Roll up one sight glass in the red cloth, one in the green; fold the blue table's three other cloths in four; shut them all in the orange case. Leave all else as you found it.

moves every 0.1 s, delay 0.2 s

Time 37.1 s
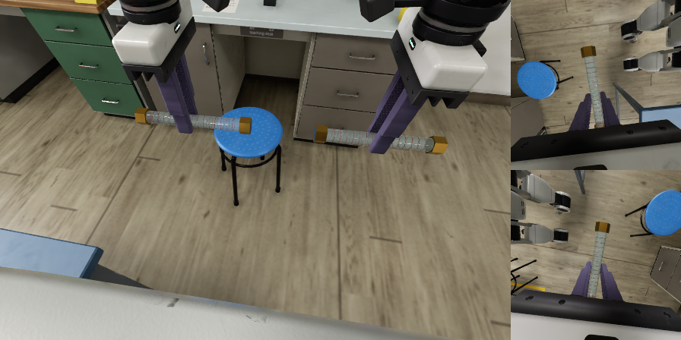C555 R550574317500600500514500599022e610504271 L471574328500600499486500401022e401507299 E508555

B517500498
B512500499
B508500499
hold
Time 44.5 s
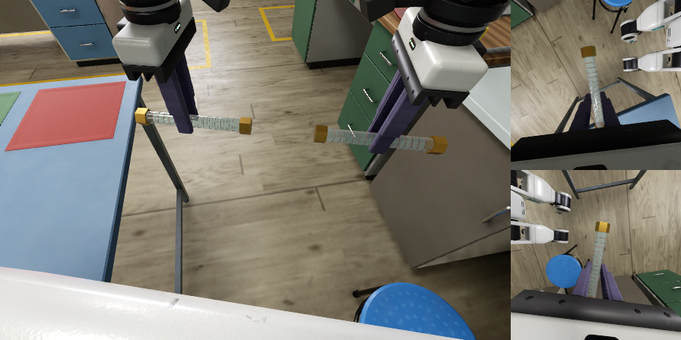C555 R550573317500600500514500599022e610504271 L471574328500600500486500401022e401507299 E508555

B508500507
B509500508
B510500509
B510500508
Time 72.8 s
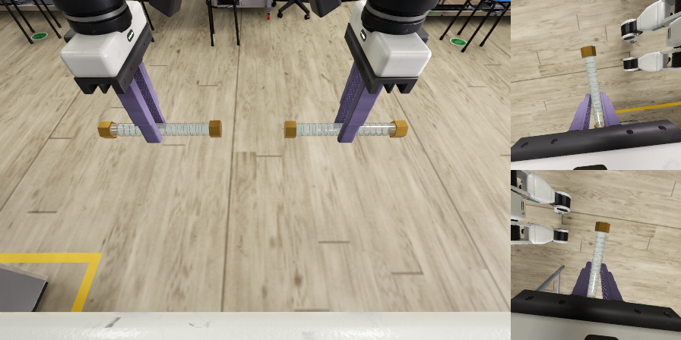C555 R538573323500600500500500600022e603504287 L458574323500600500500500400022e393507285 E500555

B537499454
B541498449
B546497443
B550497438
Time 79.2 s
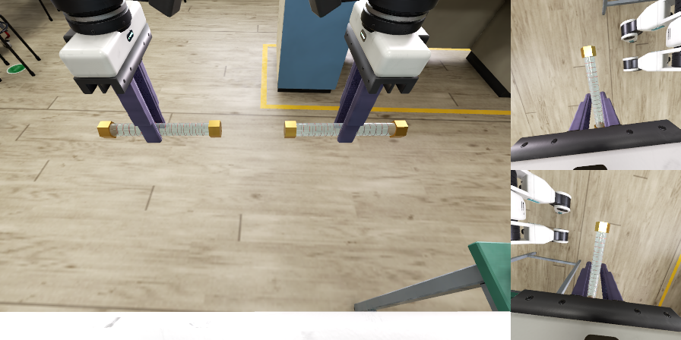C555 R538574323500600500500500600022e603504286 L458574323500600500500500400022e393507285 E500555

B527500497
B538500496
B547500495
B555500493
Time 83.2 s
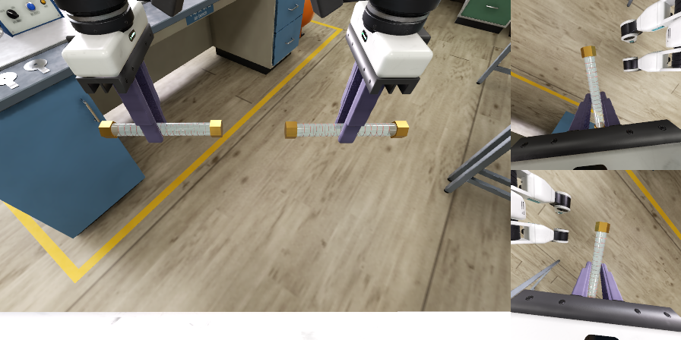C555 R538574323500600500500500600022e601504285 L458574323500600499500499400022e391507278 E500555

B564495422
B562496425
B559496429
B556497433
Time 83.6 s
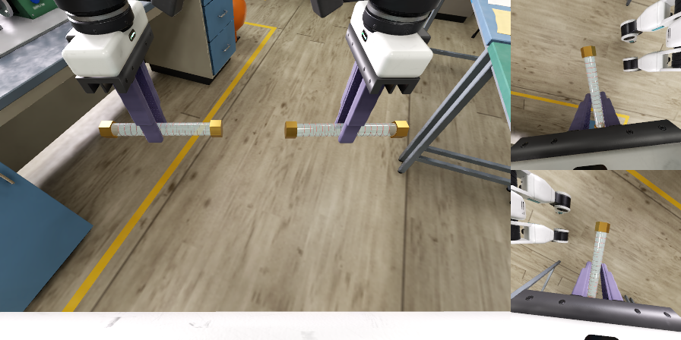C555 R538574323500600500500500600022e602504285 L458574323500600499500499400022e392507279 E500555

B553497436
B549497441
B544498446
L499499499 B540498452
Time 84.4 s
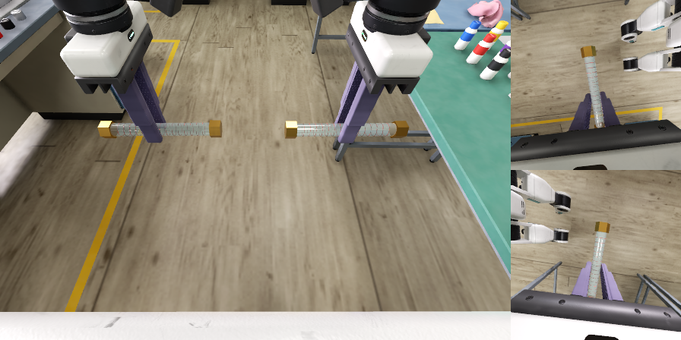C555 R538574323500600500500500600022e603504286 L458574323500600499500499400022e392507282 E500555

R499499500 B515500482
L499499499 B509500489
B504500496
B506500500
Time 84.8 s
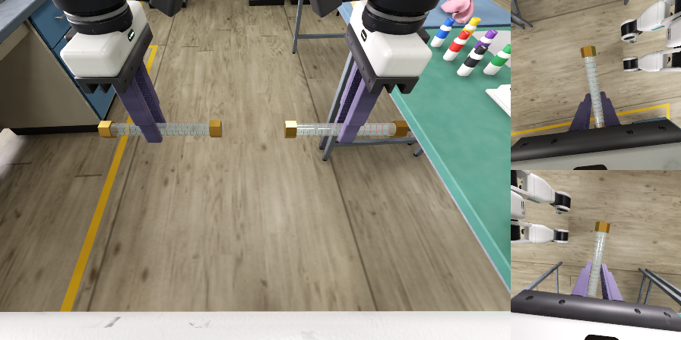C555 R538574323500600500500500600022e603504286 L458574323500600499500499400022e393507284 E500555

B516500501
B529500500
B541500500
B550500500
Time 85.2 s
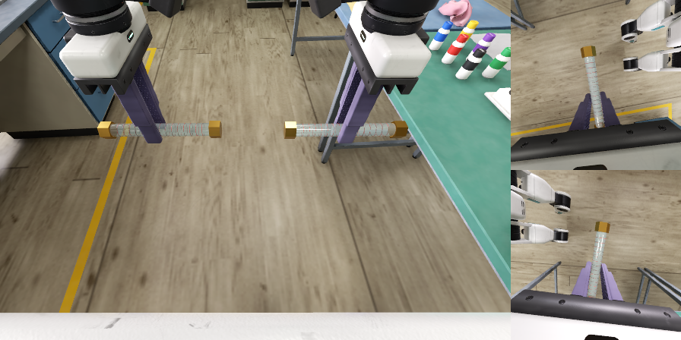C555 R538573323500600500500500600022e603504285 L458573323500600500500500400022e393507284 E500555

B557500500
B562500500
B565500501
B565500501
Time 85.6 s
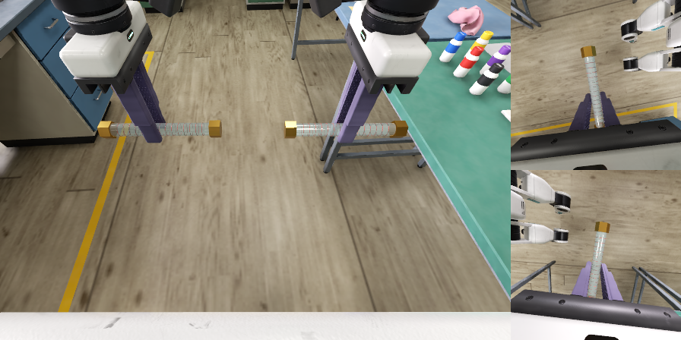C555 R538573323500600500500500600022e603504283 L458574323500600500500500400022e393507282 E500555

B562500500
B558500500
B552500500
B544500500
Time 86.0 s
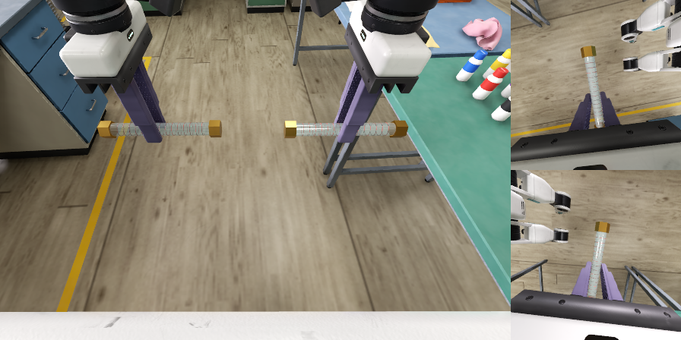C555 R538574323500600500500500600022e603504283 L458574323500600500500500400022e393507282 E500555

B534500500
B523500501
B511500501
hold
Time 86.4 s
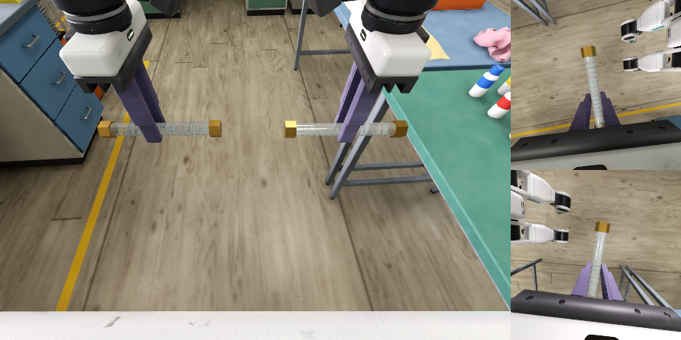C555 R538574323500600499500501600022e603504286 L458574323500600499500499400022e393507285 E500555

hold
hold
hold
hold
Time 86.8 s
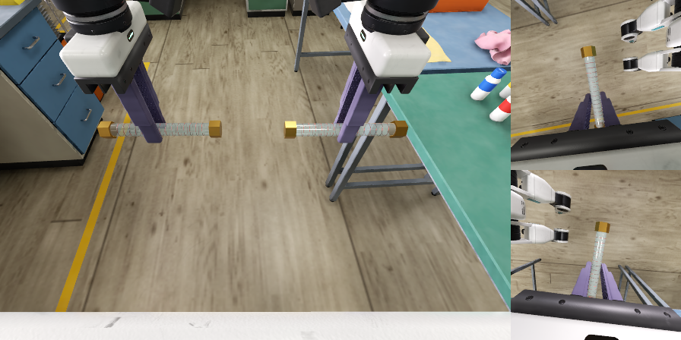C555 R538573323500600500500500600022e603504287 L458574323500600500500500400022e393507285 E500555

hold
hold
B504500501
B513500504
B525500507
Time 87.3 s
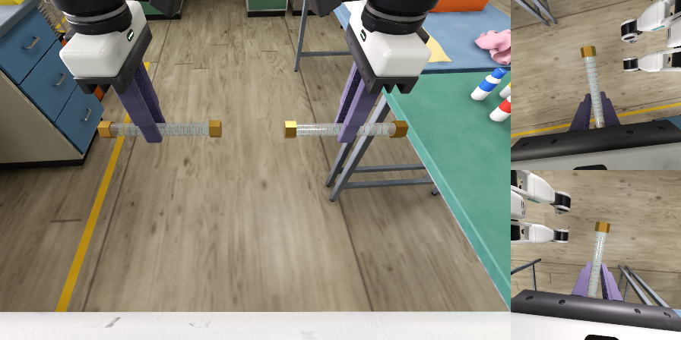C555 R538574323500600500500500600022e603504286 L458574323500600500500500400022e393507285 E500555

B537500510
B547501513
B555501515
B560501517
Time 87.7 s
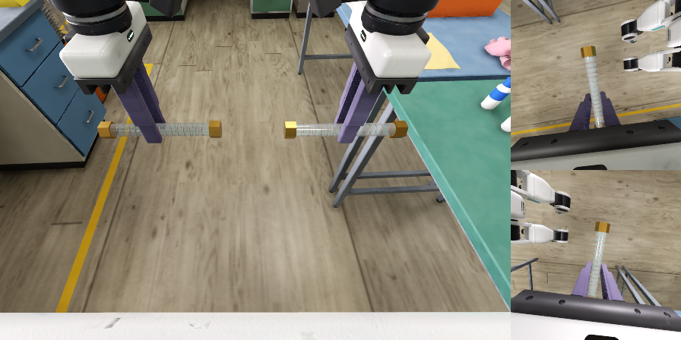C555 R538573323500600500500500600022e603504287 L458574323500600500500500400022e393507285 E500555

B563501518
B564501518
B563501518
B560501517
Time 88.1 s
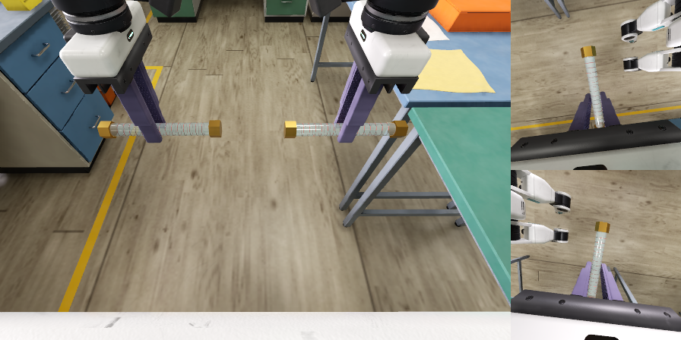C555 R538574323500600500500500600022e603504286 L458574323500600500500500400022e393507285 E500555

B554501515
B546501513
B536500510
B525500507
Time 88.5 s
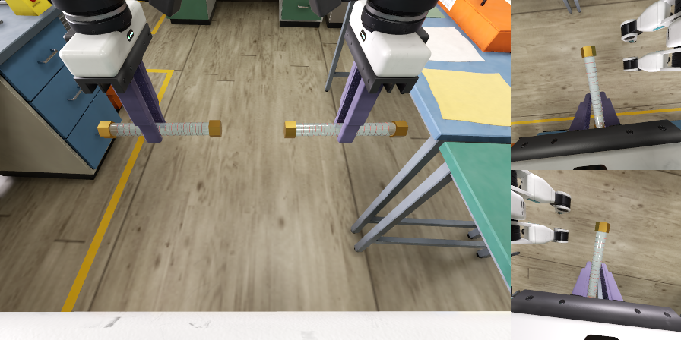C555 R538574323500600500500500600022e603504286 L458574323500600499500499400022e393507285 E500555

B513500504
hold
B502500500
B506500500
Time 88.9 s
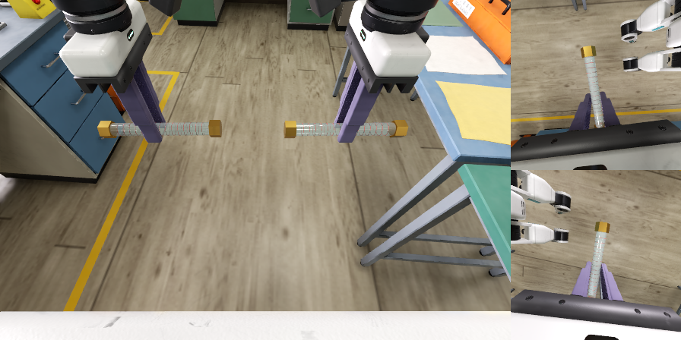C555 R538574323500600499500501600022e603504286 L458574323500600499500499400022e393507285 E500555

B512500500
B516500500
B520500500
B523500500
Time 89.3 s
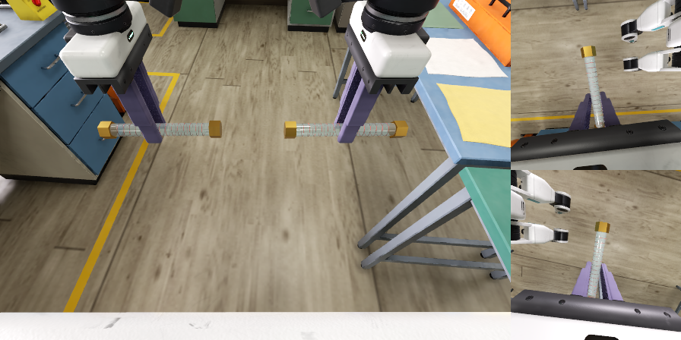C555 R538574323500600500500500600022e603504286 L458574323500600500500500400022e393507285 E500555

B526500501
B530500501
B534500501
B537500500
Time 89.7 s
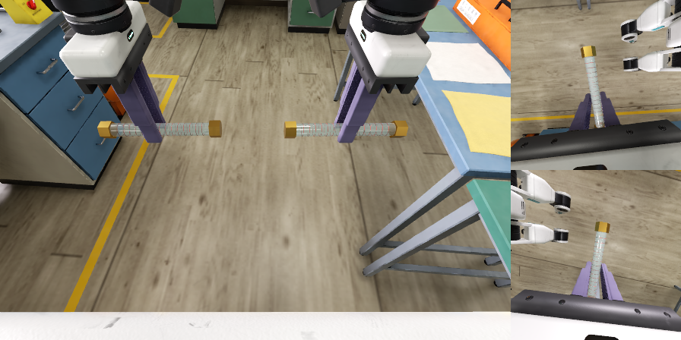C555 R538574323500600500500500600022e603504286 L458574323500600500500500400022e393507285 E500555

B540500500
B543500501
B546500501
B549500501
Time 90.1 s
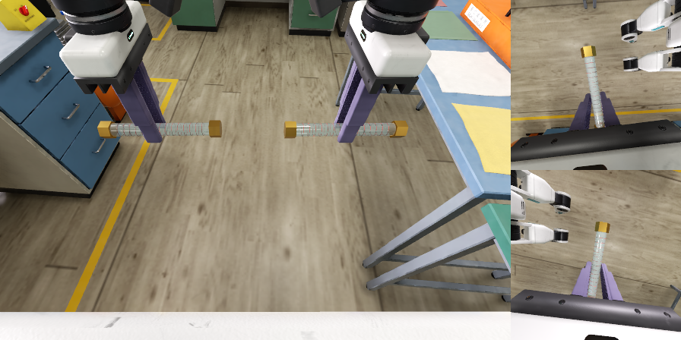C555 R538574323500600500500500600022e603504286 L458574323500600500500500400022e393507285 E500555

B552500501
B555500501
B558500501
B560500501
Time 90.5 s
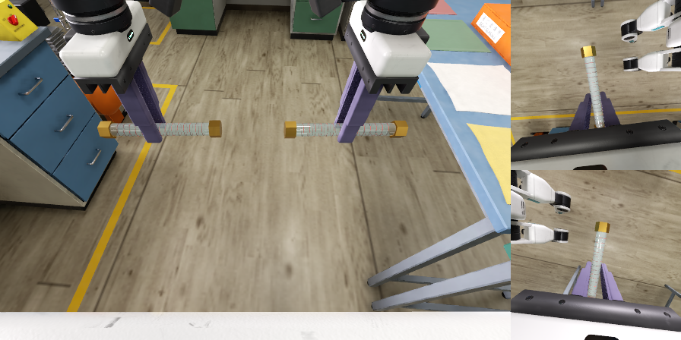C555 R538574323500600500500500600022e603504286 L458574323500600500500500400022e393507285 E500555

B562500501
B564500501
B566500501
B568500501
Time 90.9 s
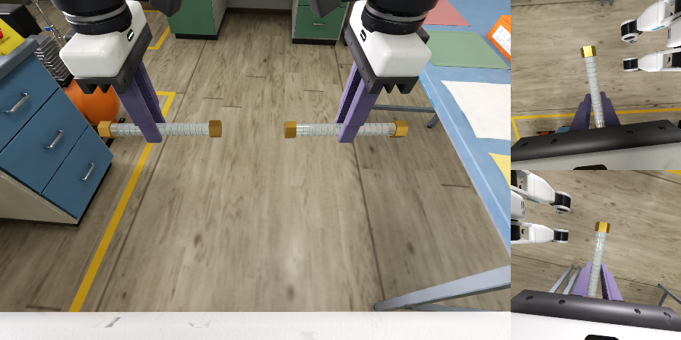C555 R538574323500600500500500600022e603504286 L458574323500600500500500400022e393507285 E500555

B570500501
B571500501
B572500501
B574500501
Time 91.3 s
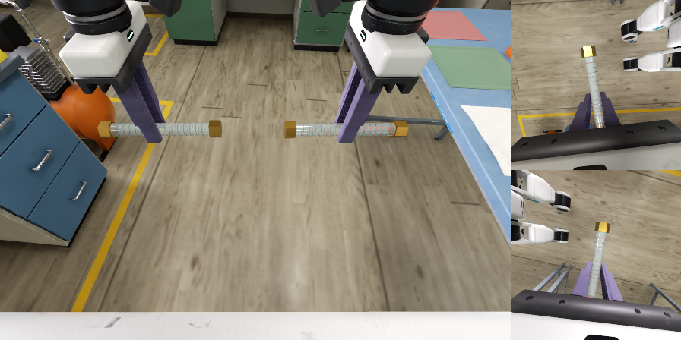C555 R538574323500600500500500600022e603504290 L458574323500600500500500400022e393507289 E500555

B575500501
B575500501
B575500501
B575500502
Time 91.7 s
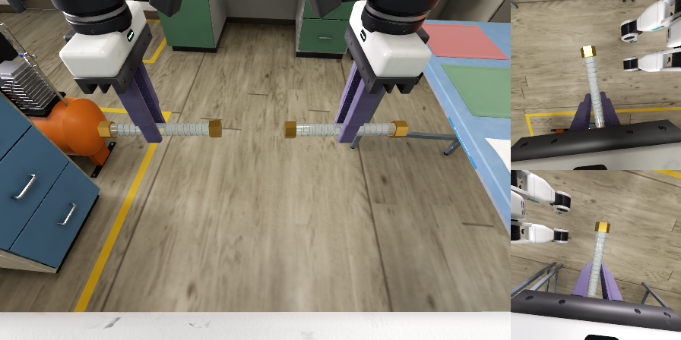C555 R538574323500600500500500600022e603504286 L458574323500600500500500400022e393507285 E500555

B576500502
B576500501
B575500501
B575501501
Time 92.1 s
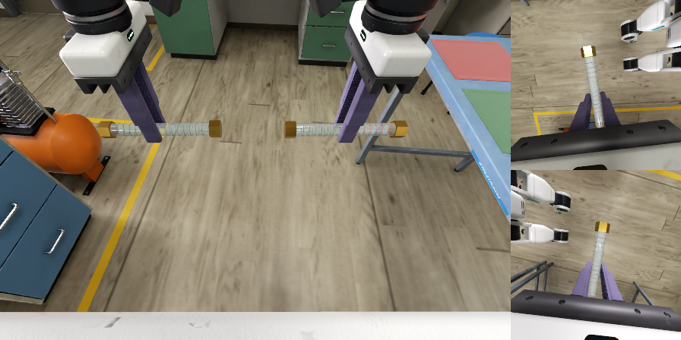C555 R538574323500600500500500600022e603504286 L458574323500600500500500400022e393507285 E500555

B574501501
B573500501
B572500501
B571500501
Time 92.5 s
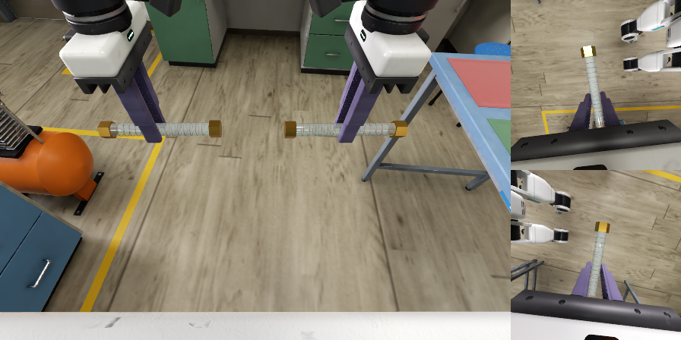C555 R538574323500600500500500600022e603504290 L458574323500600500500500400022e393507289 E500555

B570500501
B568500501
B566500501
B564500501
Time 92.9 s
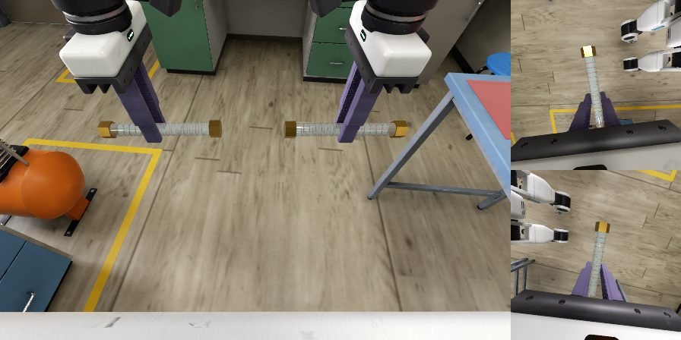C555 R538574323500600500500500600022e603504286 L458574323500600500500500400022e393507285 E500555

B562500501
B560500501
B557500501
B554500501
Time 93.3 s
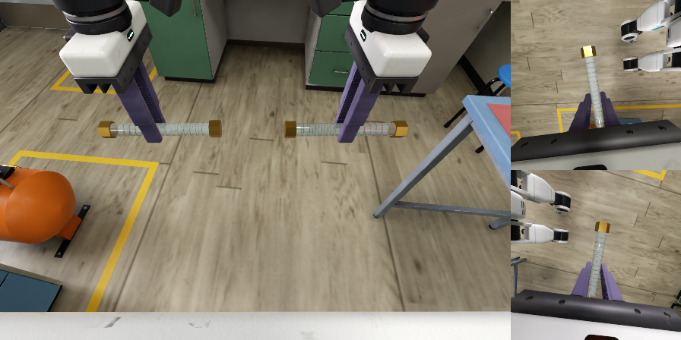C555 R538574323500600500500500600022e603504286 L458574323500600500500500400022e393507285 E500555

B552500501
B549500501
B546500501
B543500501
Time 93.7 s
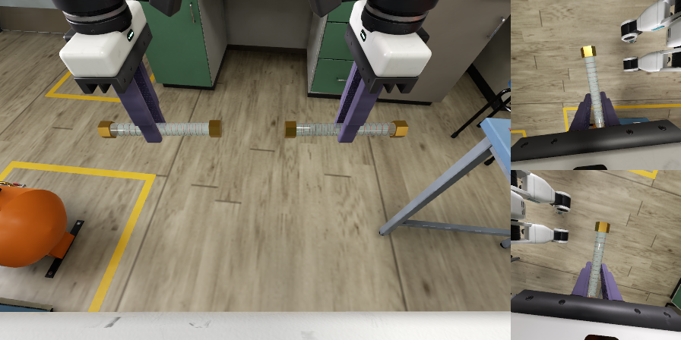C555 R538574323500600500500500600022e603504286 L458574323500600500500500400022e393507285 E500555

B540500501
B536500501
B532500500
B529500500
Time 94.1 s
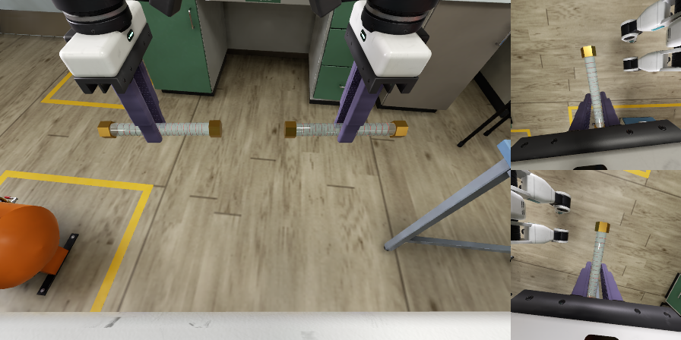C555 R538574323500600500500500600022e603504286 L458574323500600500500500400022e393507285 E500555

B526500500
B522500501
B518500501
B515500500
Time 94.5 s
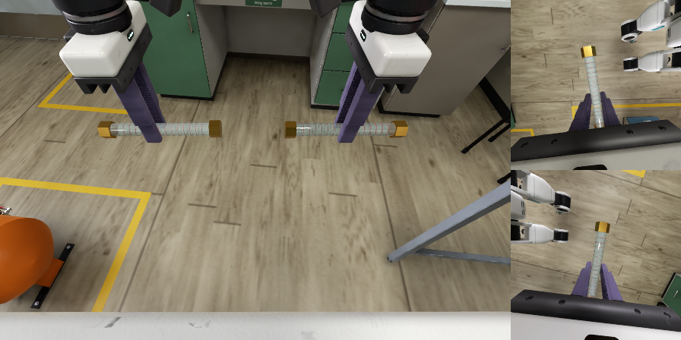C555 R538574323500600500500500600022e603504286 L458574323500600500500500400022e393507285 E500555

B511500500
B507500500
hold
B502500497
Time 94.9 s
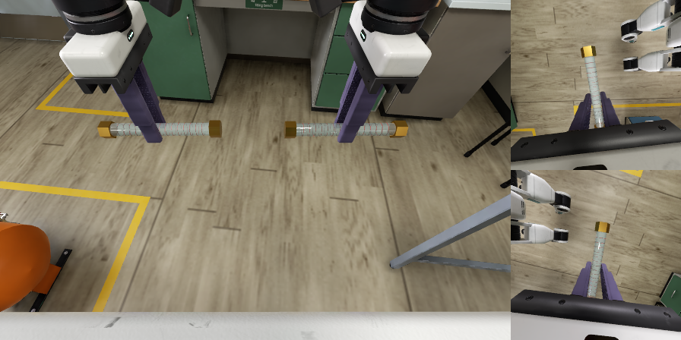C555 R538574323500600500500500600022e603504286 L458574323500600500500500400022e393507285 E500555

B503500492
B506500486
B509500479
B512500472
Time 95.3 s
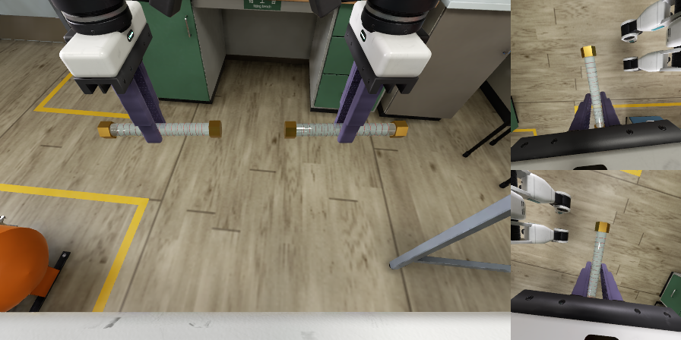C555 R538573323500600500500500600022e603504286 L458574323500600500500500400022e393507285 E500555

R501500500 B515500466
B518499460
L501500501 B520499454
B522499449
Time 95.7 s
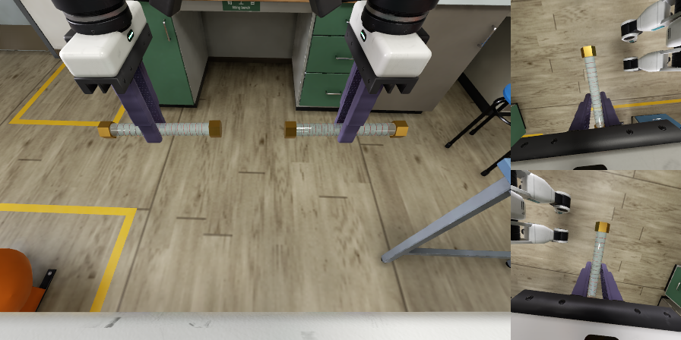C555 R538574323500600500500500600022e605504286 L458574323500600500500500400022e394507288 E500555

B524499444
B526499439
R501499500 L501499500 B528498434
B530498430
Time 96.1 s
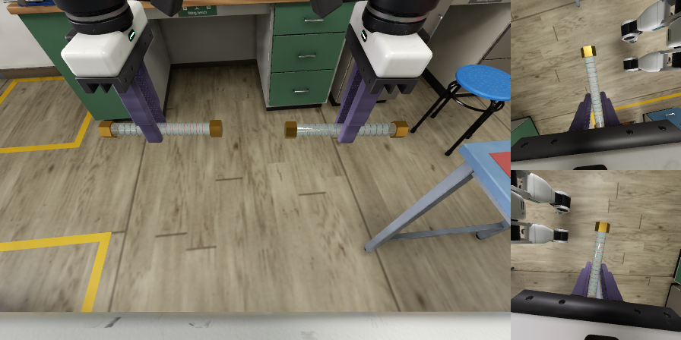C555 R538574323500600500500500600022e604504286 L458574323500600500500500400022e393507285 E500555

B532498427
B533498424
B534497421
B535497419
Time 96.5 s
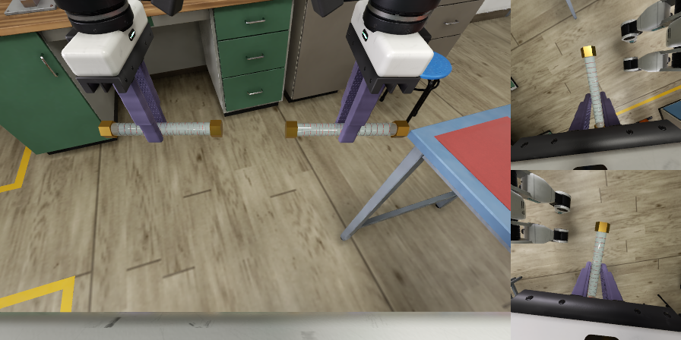C555 R538573323500600500500500600022e606504285 L458574323500600500500500400022e396507290 E500555

B535497417
B536497416
B536497416
B536497416
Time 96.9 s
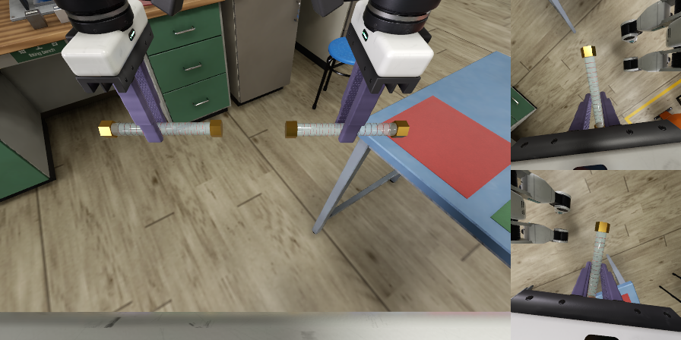C555 R538573323500600500500500600022e604504286 L458574323500600499500499400022e394507285 E500555

B536498416
B535498417
B535497419
B534497421
